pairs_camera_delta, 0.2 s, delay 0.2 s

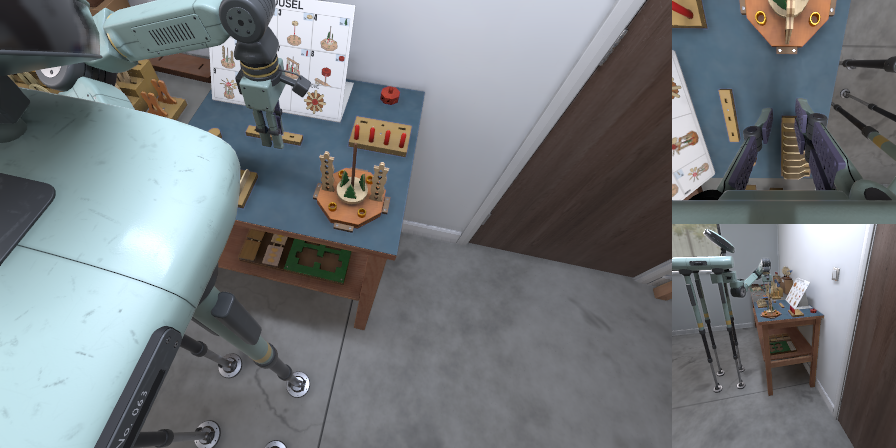R -128 -191 712, 1 51 86, -23 83 -50, 28. Base. Camera 1541, 0 -51 -86

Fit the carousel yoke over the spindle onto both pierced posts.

position x=-95 y=-15 z=+30 rotation rx=+0.0 ry=-0.9 rz=-0.4 | base forward=+0 left=+0 turn_left=+0.0
